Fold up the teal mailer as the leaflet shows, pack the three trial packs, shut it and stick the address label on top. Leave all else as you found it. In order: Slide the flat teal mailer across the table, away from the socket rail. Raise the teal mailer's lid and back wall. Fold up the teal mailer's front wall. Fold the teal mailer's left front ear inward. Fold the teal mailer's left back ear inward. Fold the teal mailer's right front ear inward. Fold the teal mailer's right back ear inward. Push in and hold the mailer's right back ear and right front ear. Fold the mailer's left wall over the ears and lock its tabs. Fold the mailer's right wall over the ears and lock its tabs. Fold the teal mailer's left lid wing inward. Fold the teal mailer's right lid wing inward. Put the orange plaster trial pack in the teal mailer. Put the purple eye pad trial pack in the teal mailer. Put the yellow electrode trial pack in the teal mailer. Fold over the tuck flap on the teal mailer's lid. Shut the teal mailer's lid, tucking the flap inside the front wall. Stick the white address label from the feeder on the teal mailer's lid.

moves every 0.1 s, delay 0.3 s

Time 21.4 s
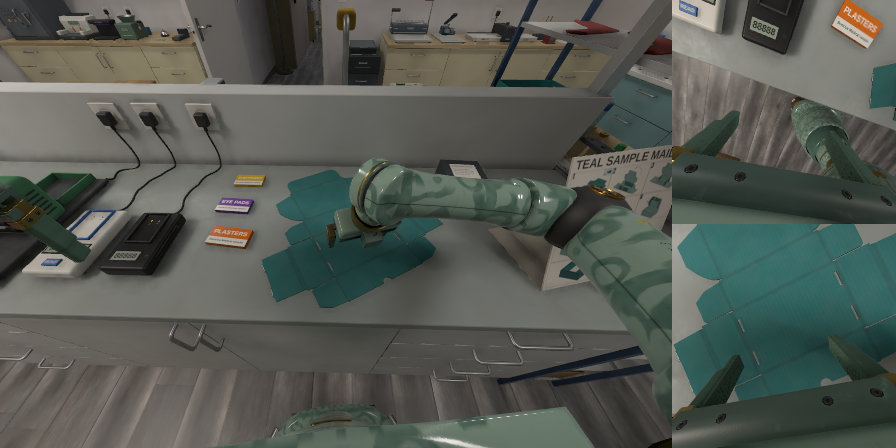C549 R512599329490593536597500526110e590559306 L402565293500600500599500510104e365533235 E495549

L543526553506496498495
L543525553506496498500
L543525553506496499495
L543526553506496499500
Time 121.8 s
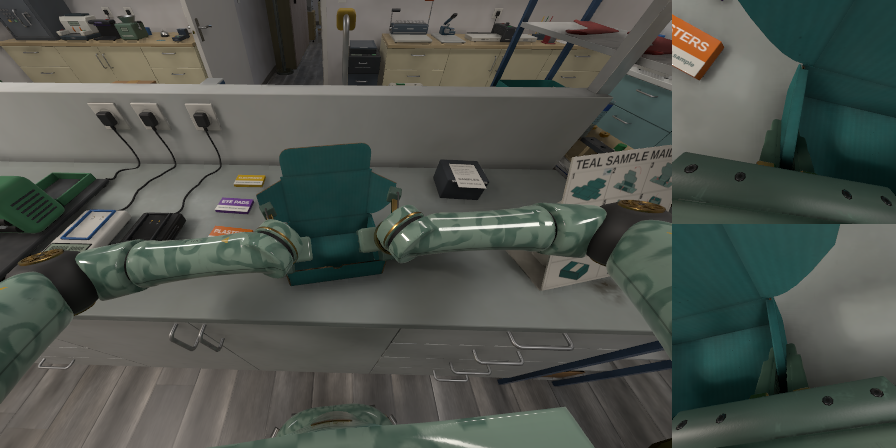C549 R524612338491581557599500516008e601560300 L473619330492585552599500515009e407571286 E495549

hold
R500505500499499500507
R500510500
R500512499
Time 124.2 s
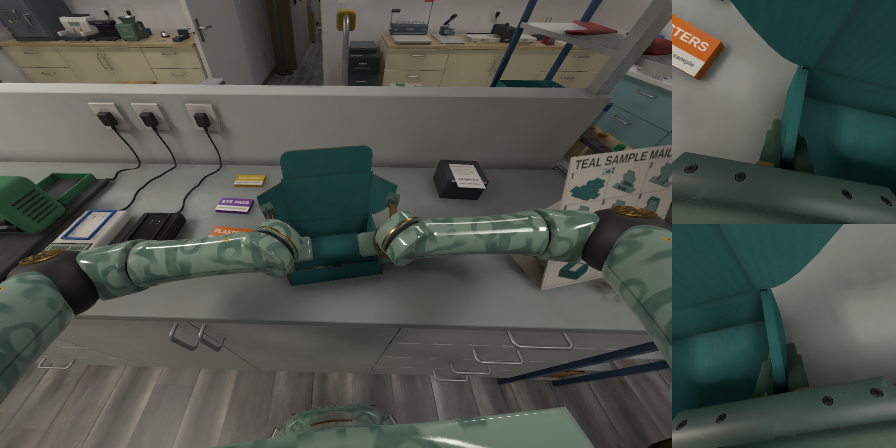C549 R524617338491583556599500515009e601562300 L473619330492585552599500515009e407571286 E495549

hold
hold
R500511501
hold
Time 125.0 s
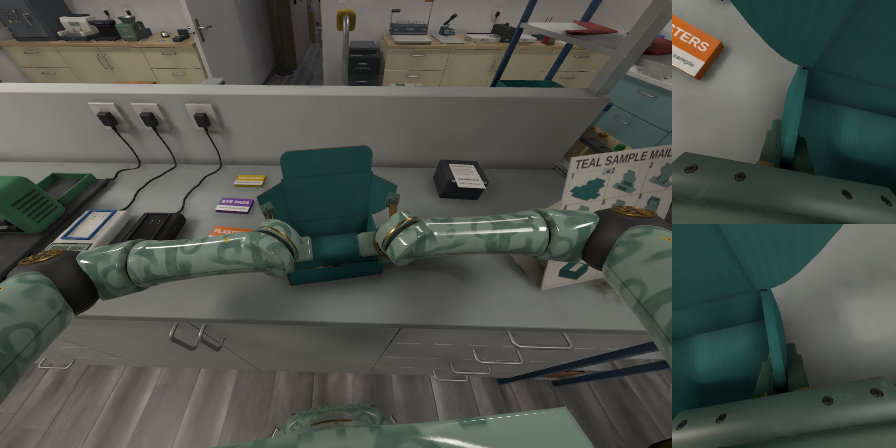C549 R524617338491583556599500515009e601562300 L473619330492585552599500515009e407571286 E495549

hold
hold
hold
hold
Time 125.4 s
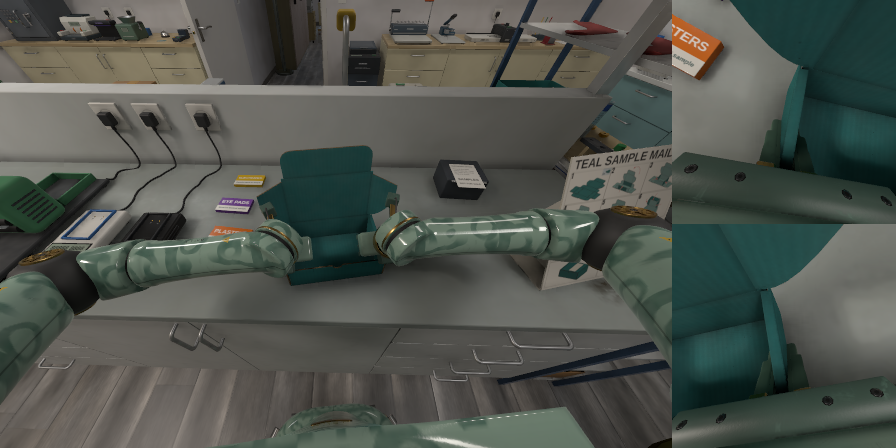C549 R524617338491583556599500515009e601562300 L473619330492585552599500515009e407571286 E495549

hold
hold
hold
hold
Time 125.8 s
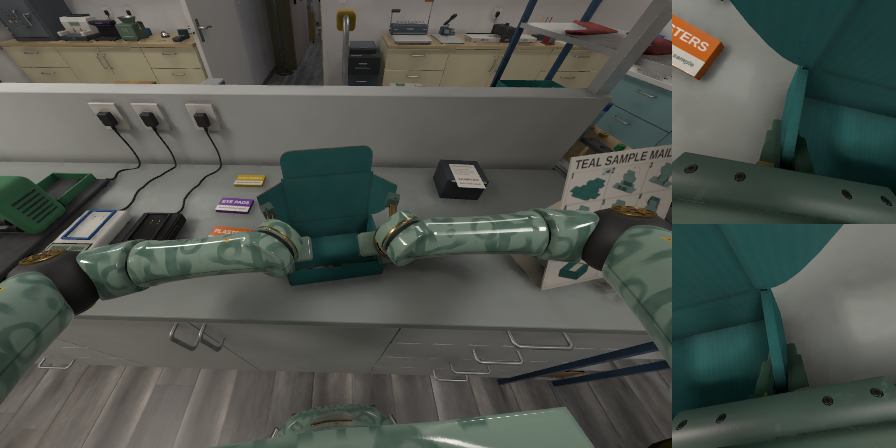C549 R524617338491583556599500515009e601562300 L473619330492585552599500515009e407571286 E495549

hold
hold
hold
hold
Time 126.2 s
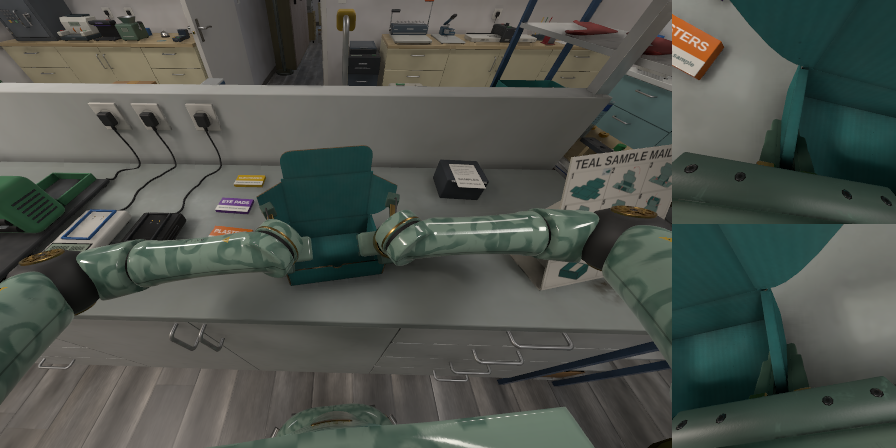C549 R524617338491583555599500515009e601562300 L473619330492585552599500515009e407571286 E495549

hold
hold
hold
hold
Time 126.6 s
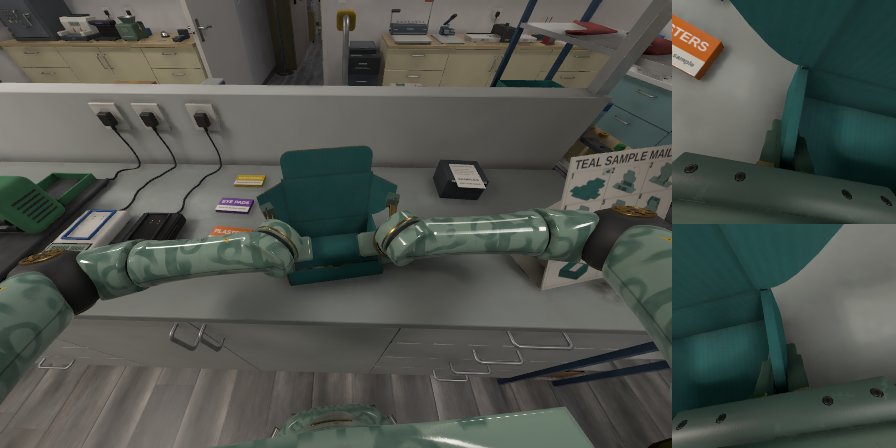C549 R524617338491583555599500515009e601562300 L473619330492585552599500515009e407571286 E495549

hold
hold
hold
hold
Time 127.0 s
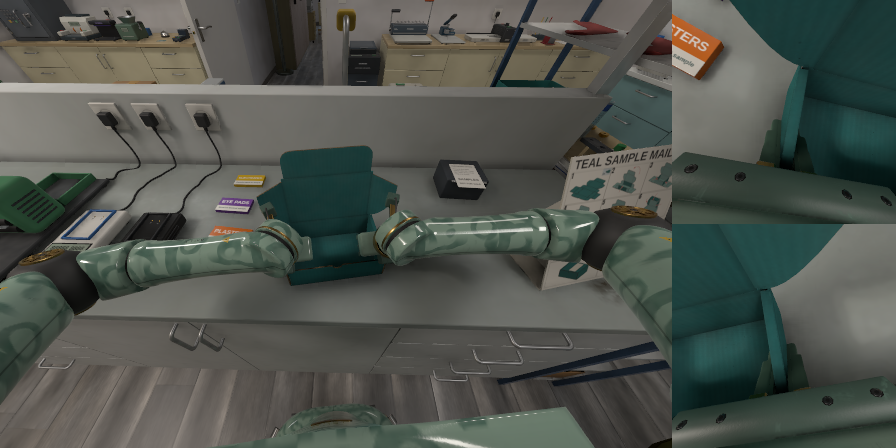C549 R524617338491583555599500515009e601562300 L473619330492585552599500515009e407571286 E495549

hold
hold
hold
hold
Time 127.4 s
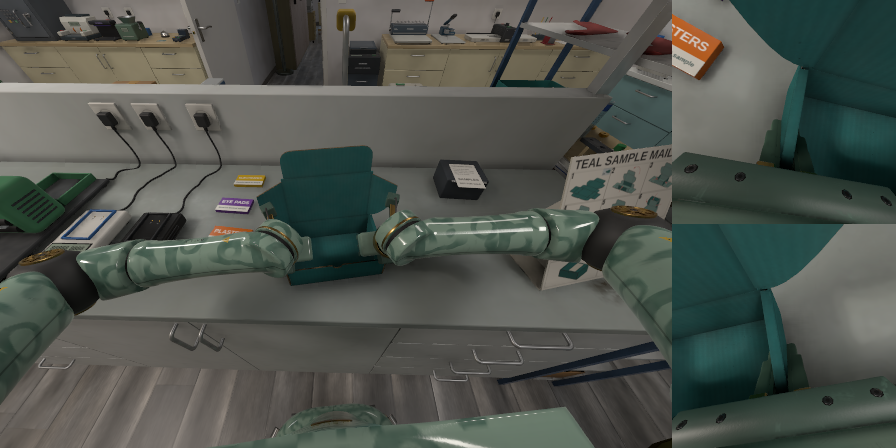C549 R524617338491583555599500515009e601562300 L473619330492585552599500515009e407571286 E495549

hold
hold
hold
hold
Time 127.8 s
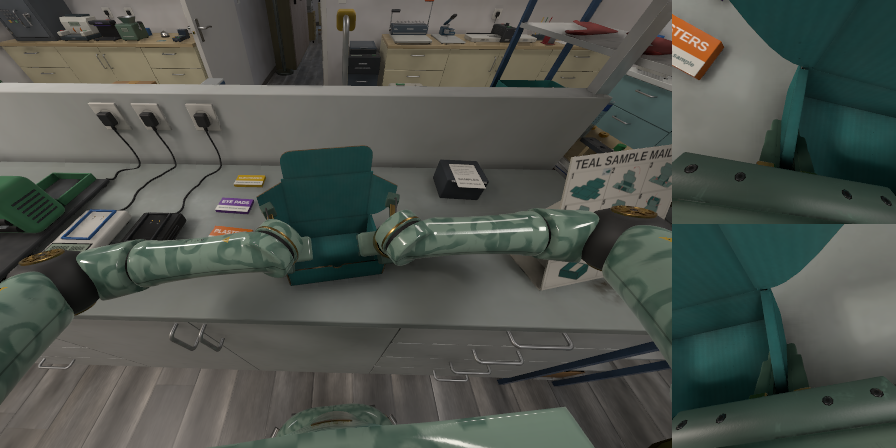C549 R524617338491583555599500515009e601562300 L473619330492585552599500515009e407571286 E495549

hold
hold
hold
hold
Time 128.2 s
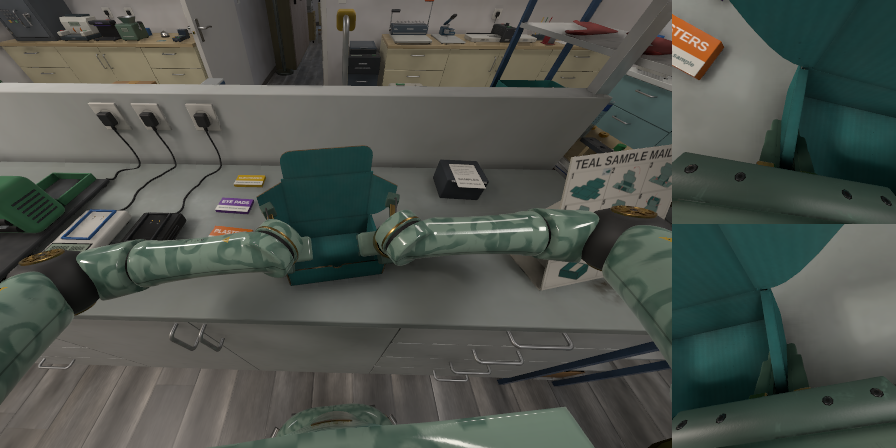C549 R524617338491583555599500515009e601562300 L473619330492585552599500515009e407571286 E495549

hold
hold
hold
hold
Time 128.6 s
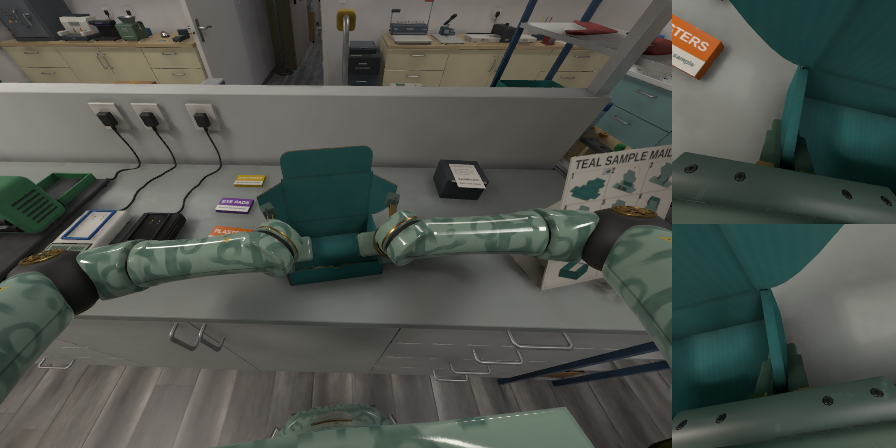C549 R524617338491583555599500515009e601562300 L473619330492585552599500515009e407571286 E495549

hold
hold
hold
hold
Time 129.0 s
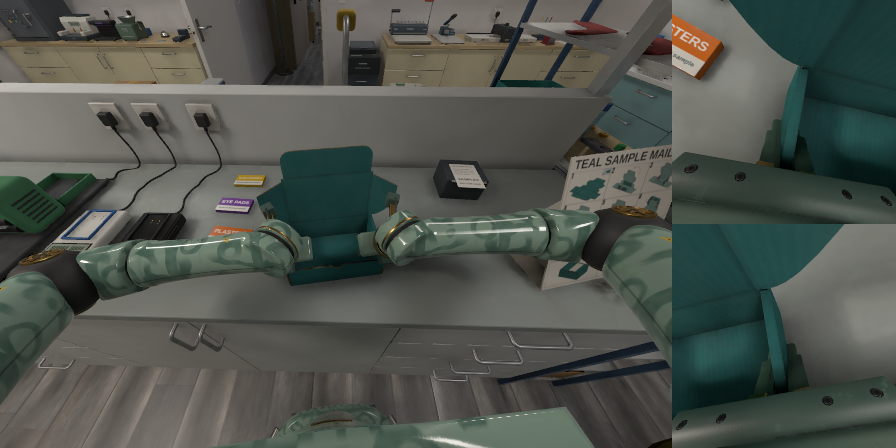C549 R524617338491583555599500515009e601562300 L473619330492585552599500515009e407571286 E495549

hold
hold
L501498502503500500513
L501490504504500500521
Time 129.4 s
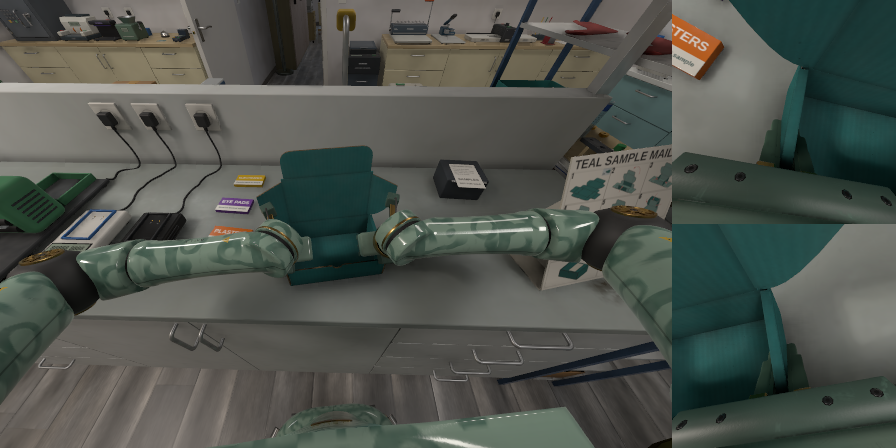C549 R524617338491583555599500515009e601562300 L473619330492585552599500515009e407571286 E495549

L500478506498500499500
L499470503487500498510
L500463497480500498500
L500460492481502497504
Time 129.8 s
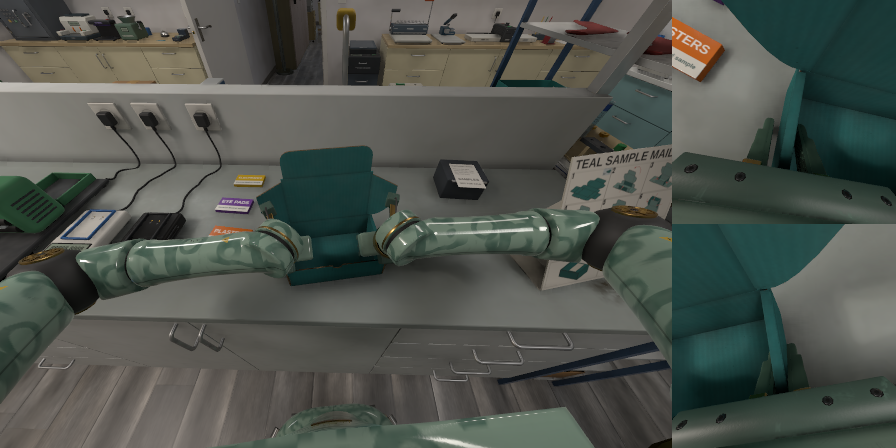C549 R524617338491583555599500516009e601562299 L473617331492584554599500515030e407571286 E495549

L490468493492514495500
L479479497505528492504
L472485499511535490500
L472485500513536490500
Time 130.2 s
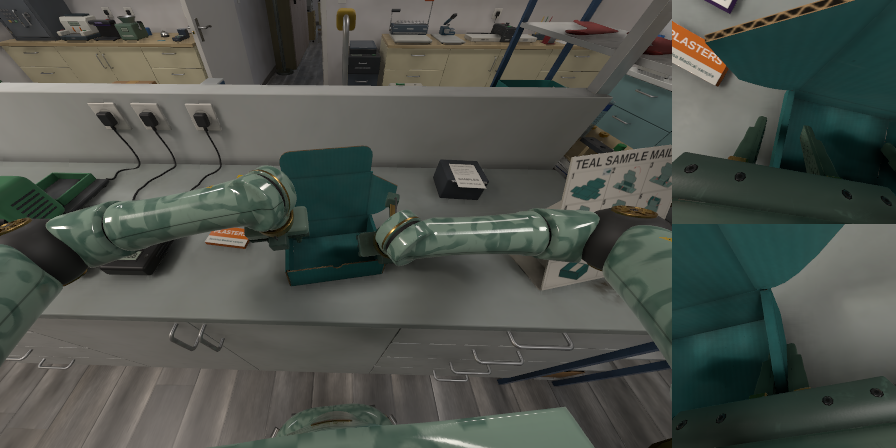C549 R524617338491583555599500516009e601562299 L473600329497594533599499512044e403558290 E495549

L474485505513535490500
L476485512514536489500
L481486520514536489500
L486488527514535490500
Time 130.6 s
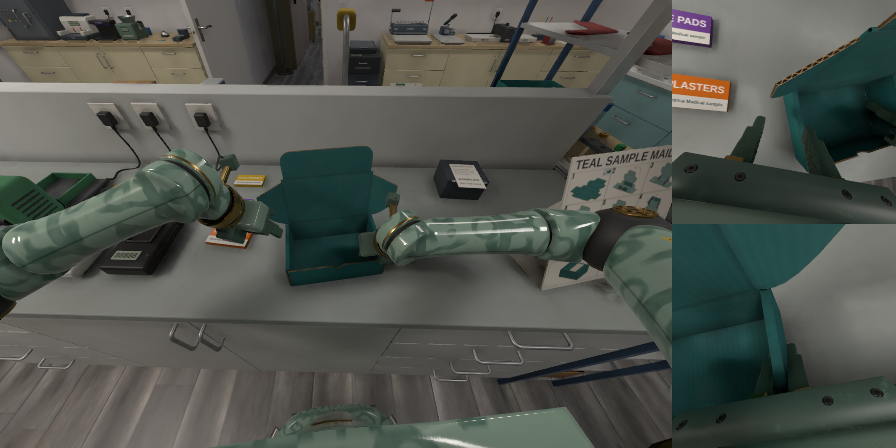C549 R524617338491583555599500516009e601562299 L463594328525588540594488468048e387563274 E495549

L492490532513535490500
L495491533513535490500e522515522
L496492533514535490500
L498493531513533490500
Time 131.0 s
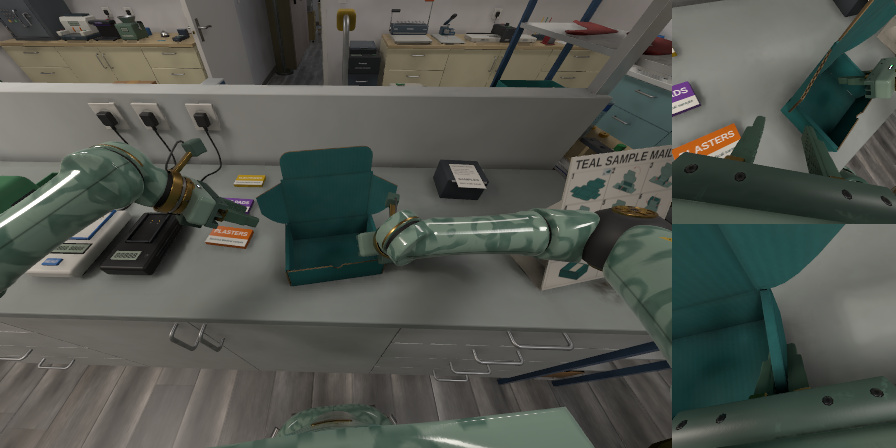C549 R524617338491583555599500516009e601562300 L454588335557574534563487423048e379565262 E495549

L507495526509521494500
L516499519
L521501509
L522501500
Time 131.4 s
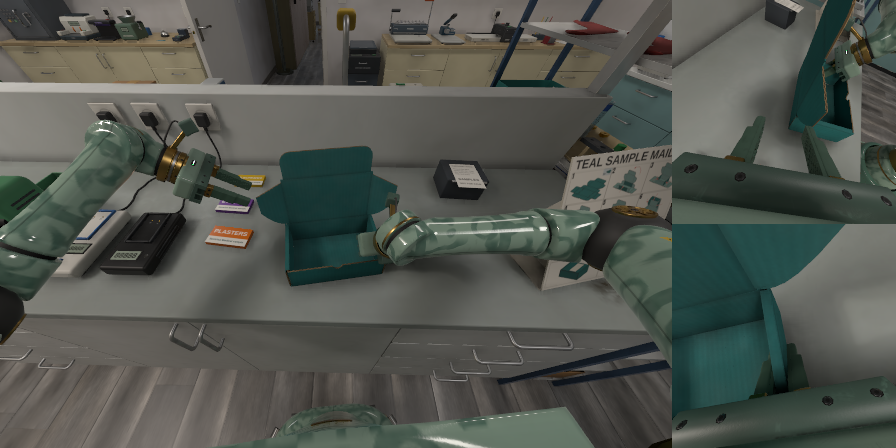C549 R524617338491583555599500516009e601562299 L452584349580559511515498401048e391569275 E495549

L517501488
L511501478500500500500
L510501476
L513501479
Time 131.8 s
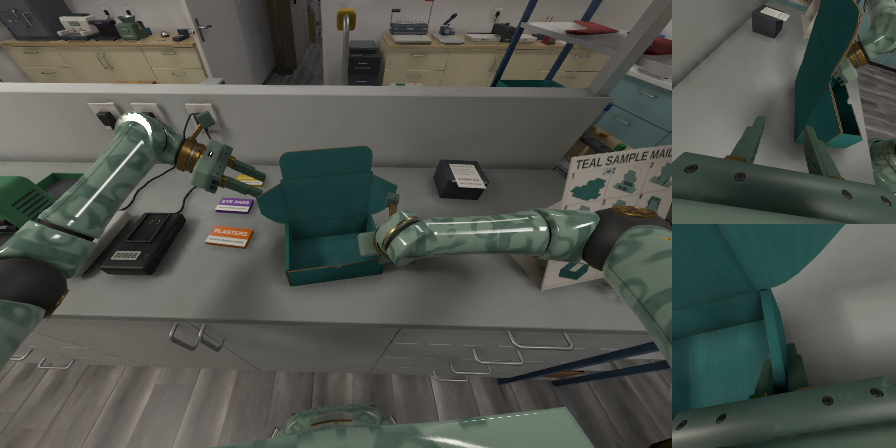C549 R524617338491583555599500516009e601562299 L460584353582557507509501400048e398569281 E495549

L519501485499500500503
L524501490499500500503
L527500495
L527500500
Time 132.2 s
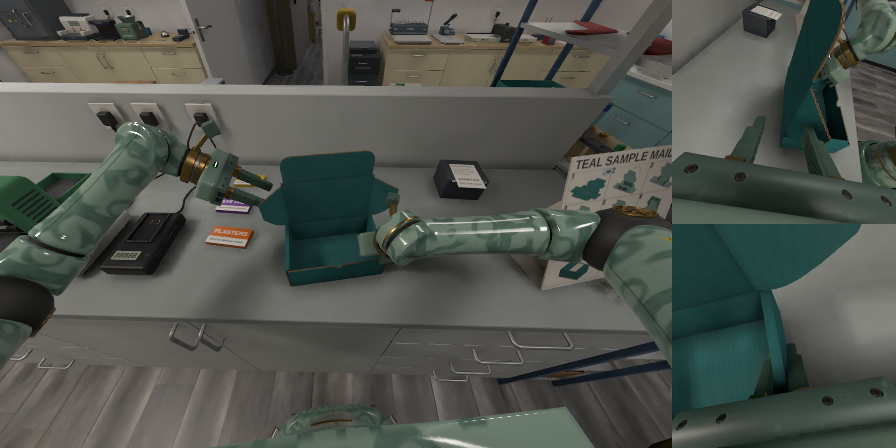C549 R524617338491583555599500516009e602562299 L465584344581557508509501400048e394572276 E495549

L525500504
L522501505500500499476
L513501506
L506501506500500500490
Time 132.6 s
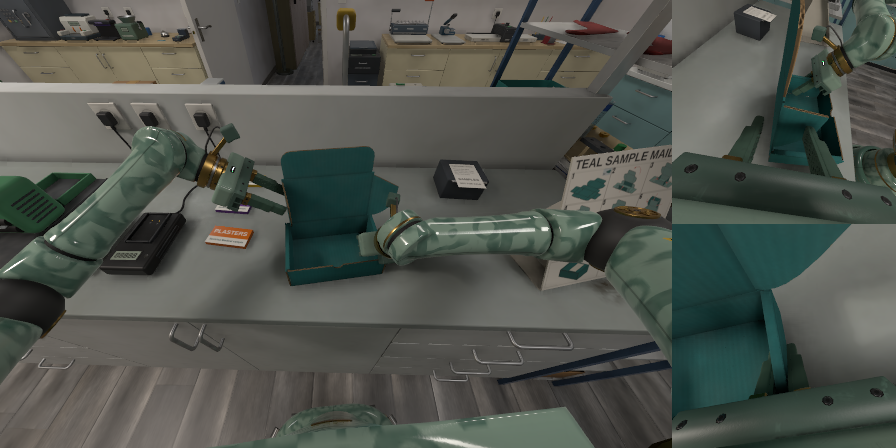C549 R524617338490583555599501516009e602562299 L475584341581558508509500400051e396574277 E495549

L502500507500500500480
L500500506500500500482
hold
hold
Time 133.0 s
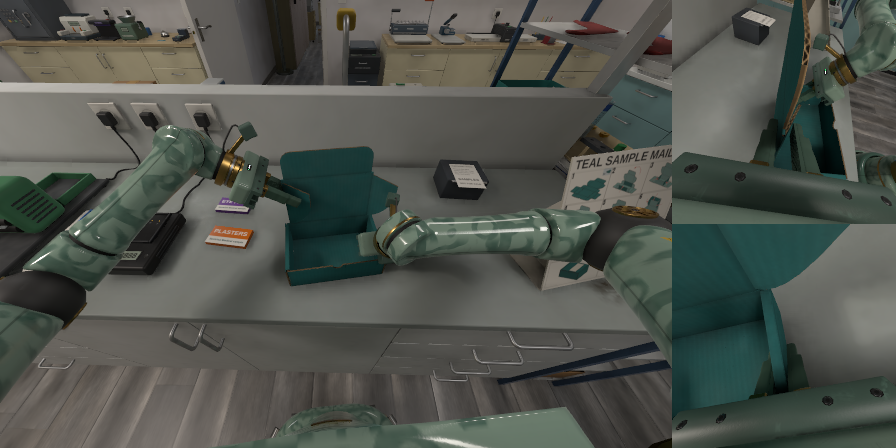C549 R524617338491583555599500516009e601562299 L481584343582557507509500400017e401574280 E495549

R500510501
hold
hold
R499500501503500500513
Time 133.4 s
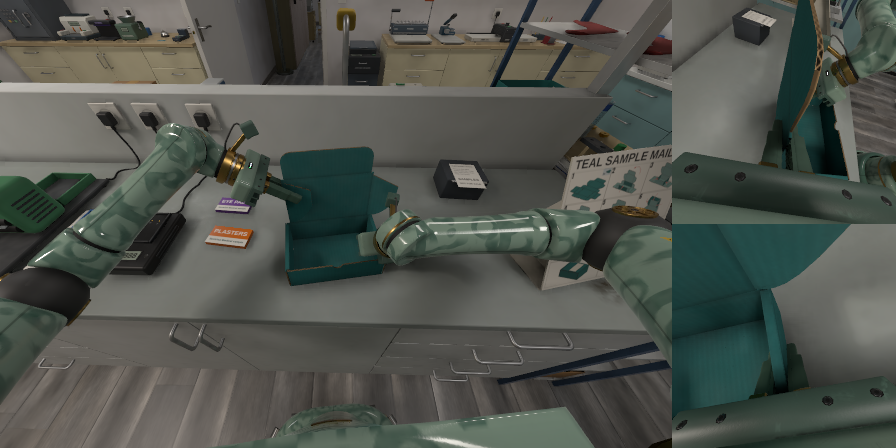C549 R524617338491583555599500516009e601562299 L481584344582557507508500400006e401574281 E495549

R499490502501501500521
R499478504494501499500
R500469503486500497510
R501462497481500497500 L500500499
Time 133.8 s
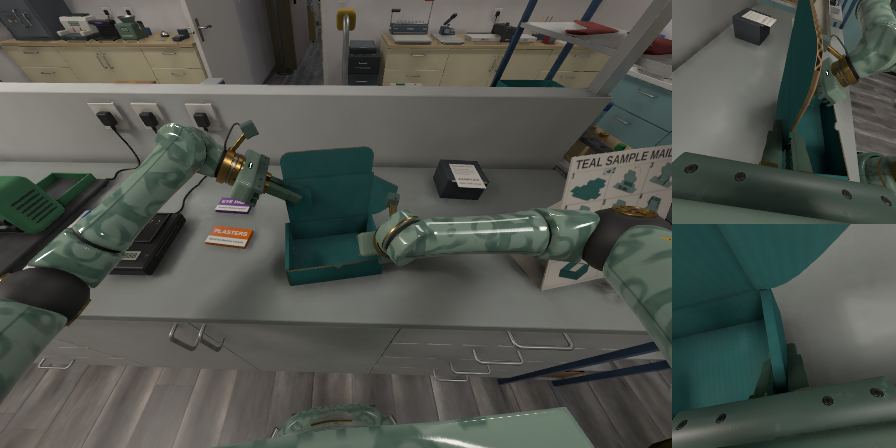C549 R524617338491583555599500516014e601562299 L481584344582557507508500400006e401574281 E495549

R503459492481498498504
R512467495491485503500
R522478502502472510504
R529485505508466513500
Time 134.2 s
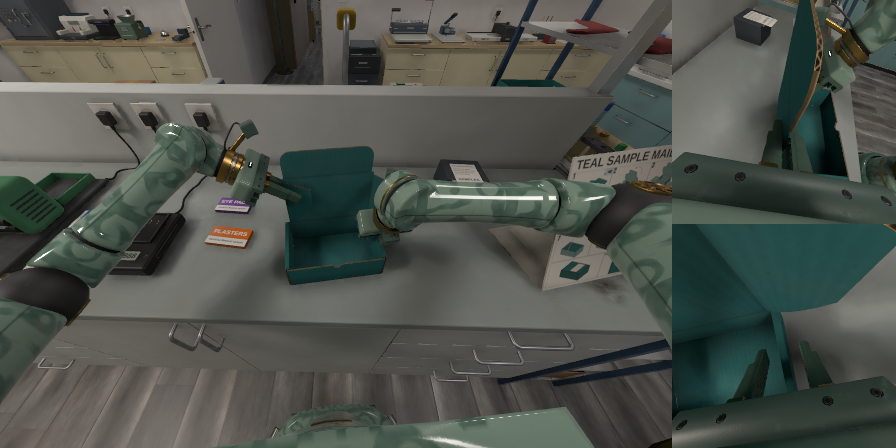C549 R524605338494592540599500515040e599552303 L481584344582557507509500400006e401574281 E495549

R528486507509464514500
R524485511509464514500
R520485517510465514500
R513487524510465514500
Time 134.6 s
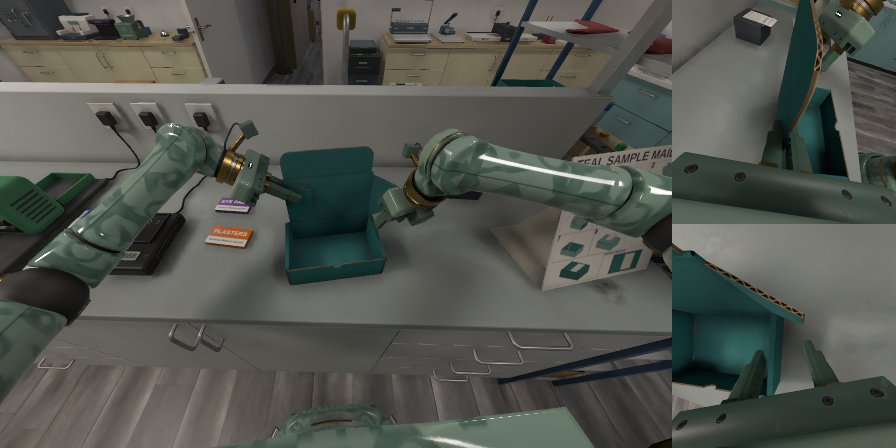C549 R532594338473591532588510547048e614550293 L481584344582557507509500400006e401574281 E495549

R506489529510464514500
R499490531510464514500
R495491530510465514500
R494493528509467513500
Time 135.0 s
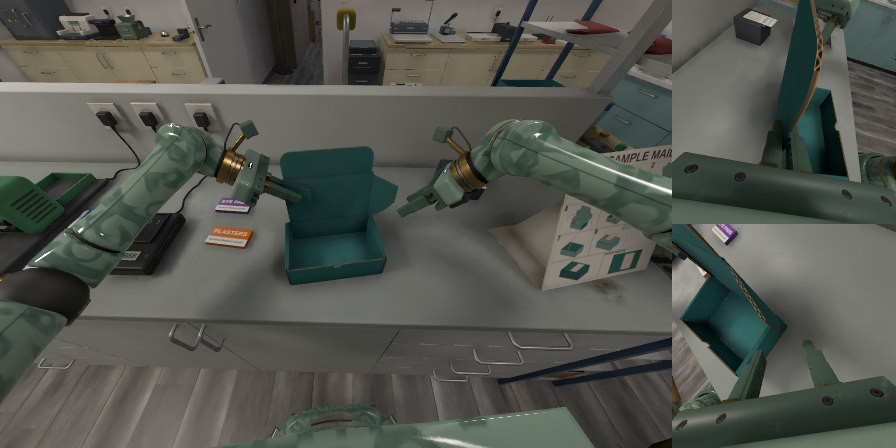C549 R540587345441578520549515586048e624553282 L481584344582557507509500400006e401574281 E495549

R495493526509470512500
R496495518507478508500
R498498508503490503500
R500500501501498500500
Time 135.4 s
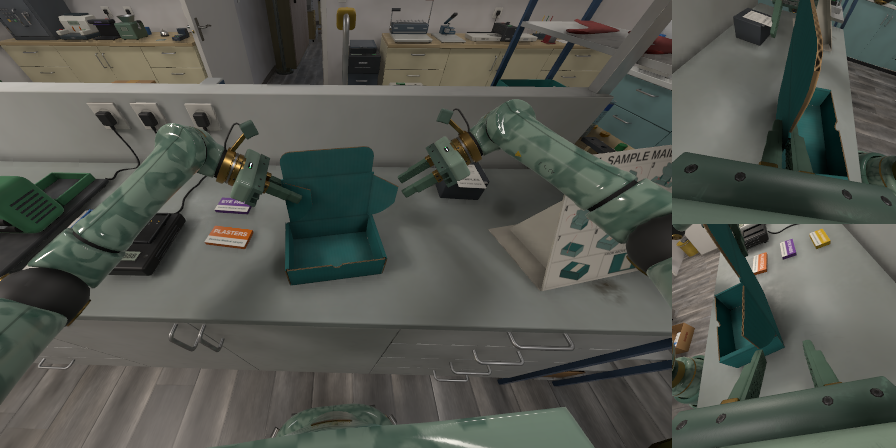C549 R539583359421561491492505600048e605558298 L481584344582557507509500400006e401574280 E495549

hold
hold
R492500504
R483500508e483503508
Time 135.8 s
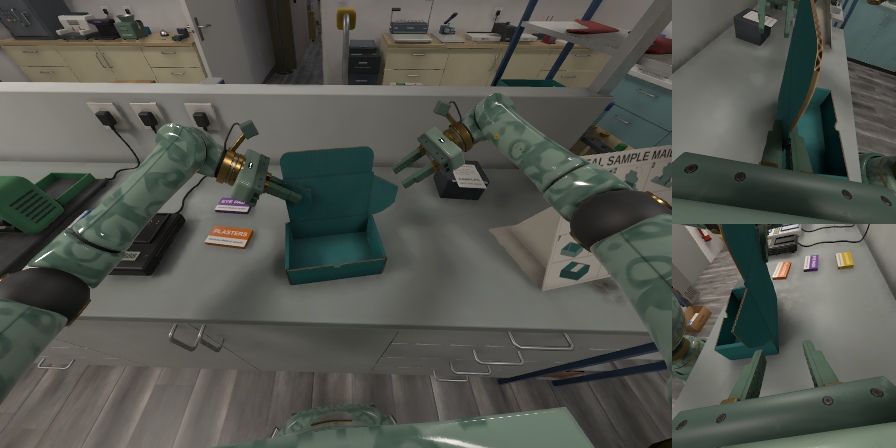C549 R538582363420557482478500597048e599557302 L481584344582557507509500400006e401574280 E495549

R477499503e485508505
R478500494e495510499
R488499482
R498499474
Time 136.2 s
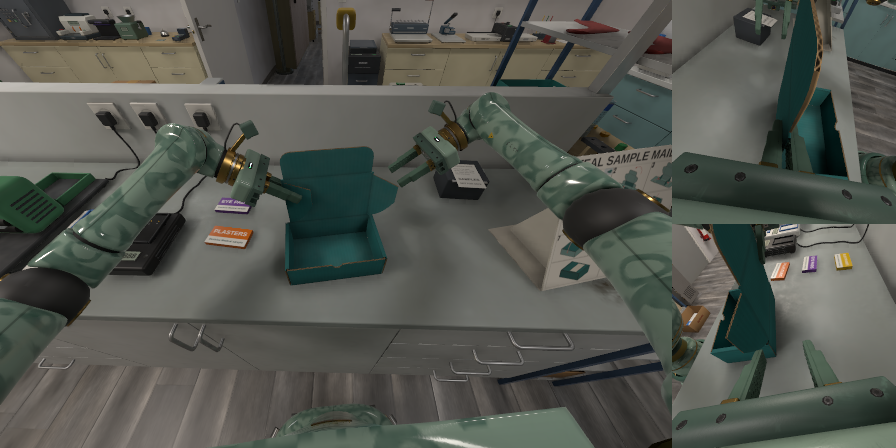C549 R535582364420557482478500597048e595557304 L481584344582557507509500400006e401574281 E495549

R499500472
R493500475500500500500
R486499479500500500503
R481499482500500500503
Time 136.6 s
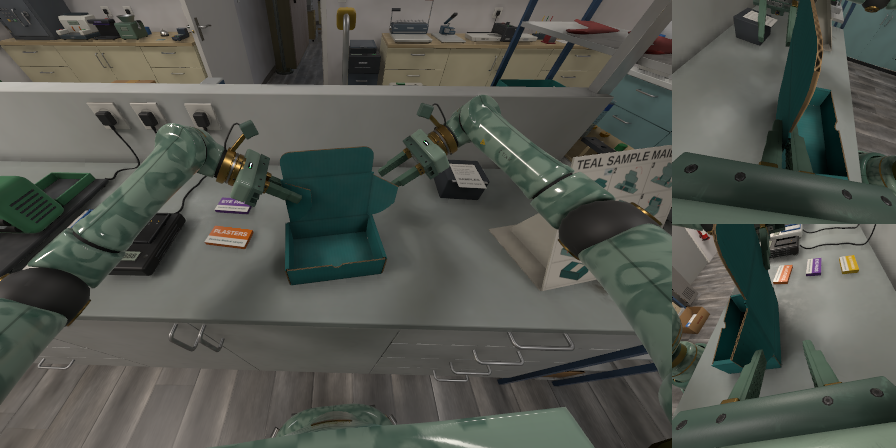C549 R529582358420558482478500598048e599562300 L481584344582557507509500400006e401574280 E495549

R478500487
R476500491
R475500495
R478500497500500500476
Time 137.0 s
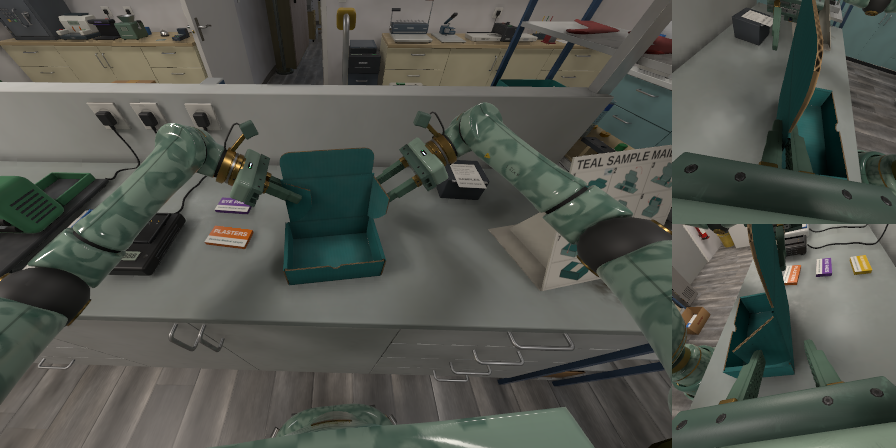C549 R524582349420558483479499598051e604565296 L481584344582557506508500400006e401574281 E495549

R486499500500500500500
R493499503500500501480
R497500504
R498500503
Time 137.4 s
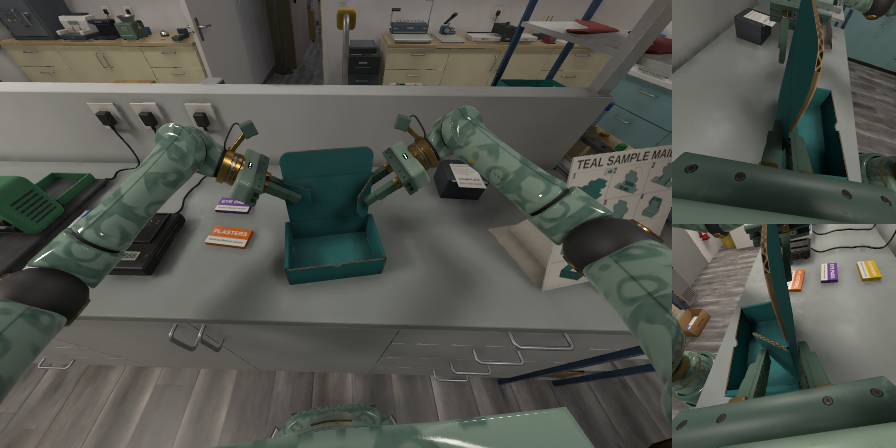C549 R515582347421558483479500598027e600566298 L481584344582557507509500400006e401574280 E495549

hold
R499500500500500500497
hold
hold
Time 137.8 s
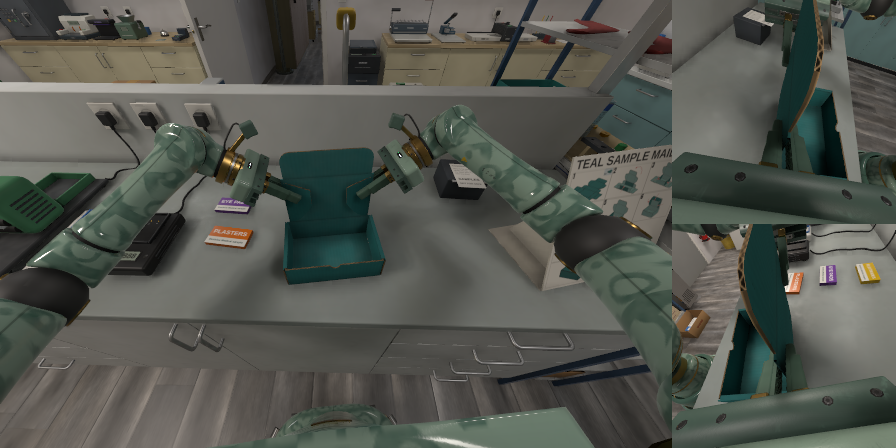C549 R513582348420558482478500598007e598566299 L481584344582557507509500400006e401574280 E495549

hold
hold
hold
hold
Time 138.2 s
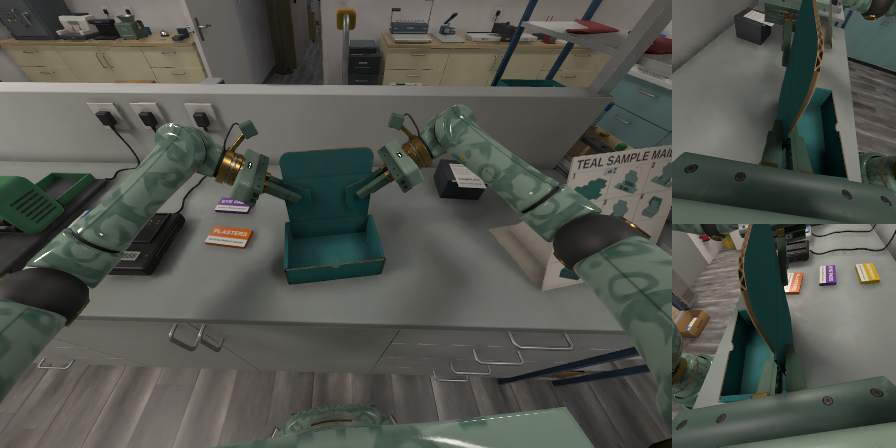C549 R513582349420558482478500598006e598566299 L481584344582557507509500400006e401574280 E495549

hold
hold
hold
hold
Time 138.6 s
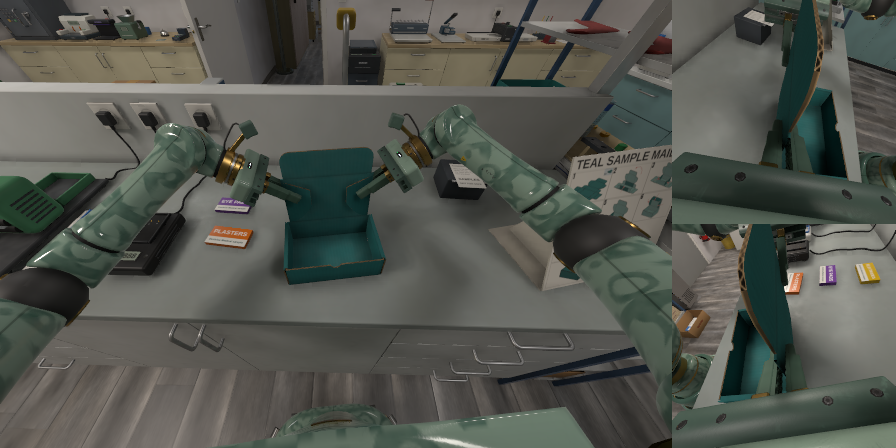C549 R513582349420558482478500598006e598566299 L481584344582557507509500400006e401574280 E495549

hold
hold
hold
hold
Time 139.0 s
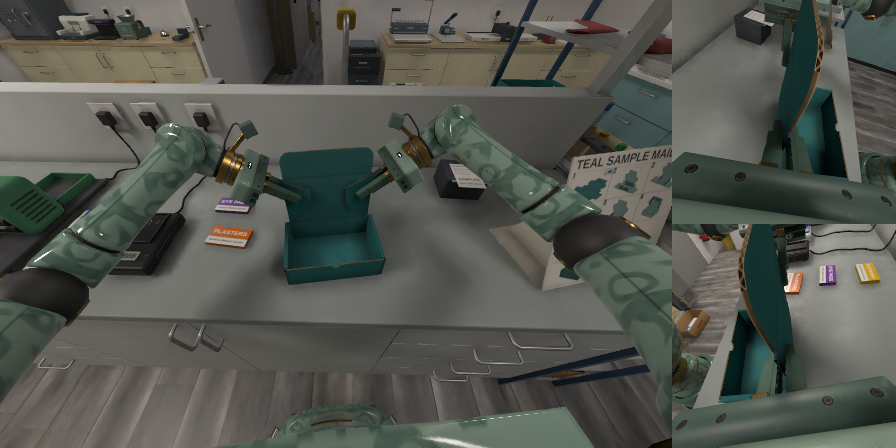C549 R513582349420558482478500598006e598566299 L481584344582557507509500400006e401574280 E495549

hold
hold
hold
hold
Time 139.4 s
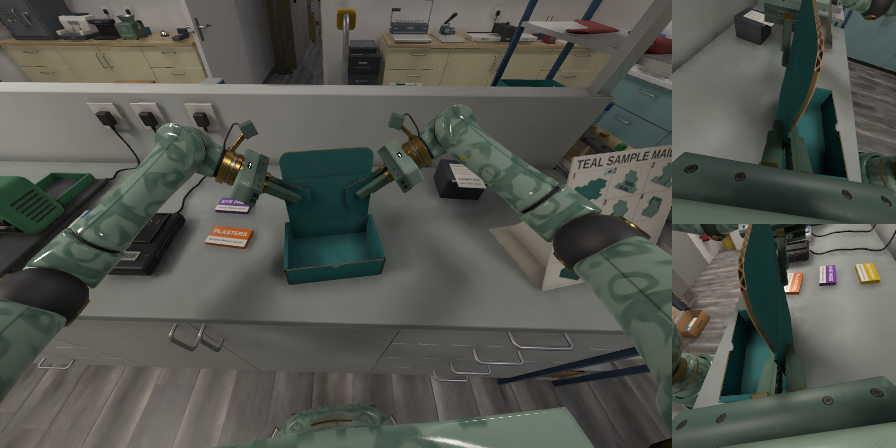C549 R513582349420558482478500598006e598566299 L481584344582557507509500400006e401574280 E495549

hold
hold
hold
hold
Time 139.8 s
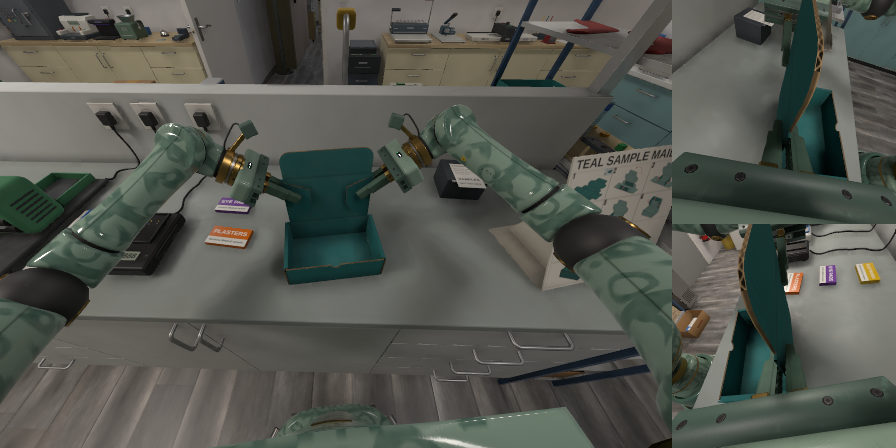C549 R513582349420558482478500598006e598566299 L481584344582557507509500400006e401574280 E495549

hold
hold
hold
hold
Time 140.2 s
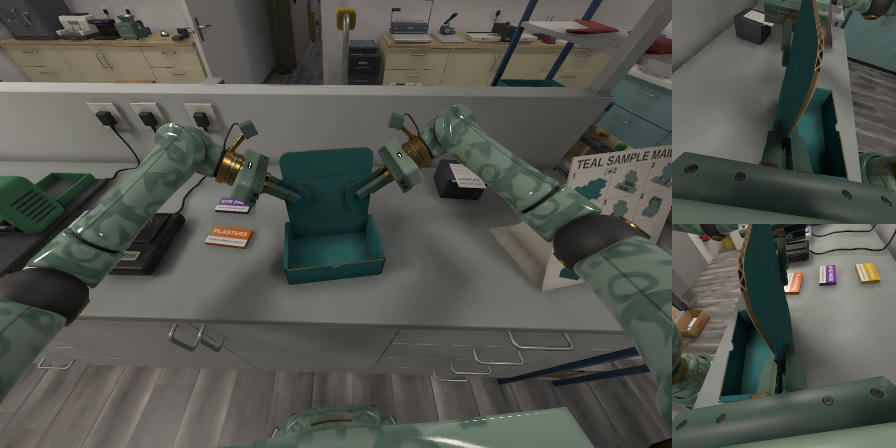C549 R513582349420558482478500598006e598566299 L481584344582557507509500400006e401574280 E495549

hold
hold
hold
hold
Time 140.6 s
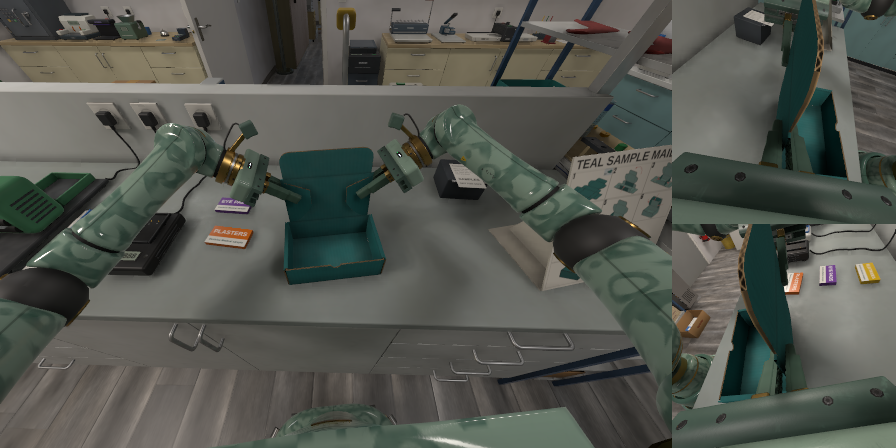C549 R513582349420558482478500598006e598566299 L481584344582557507509500400006e401574280 E495549

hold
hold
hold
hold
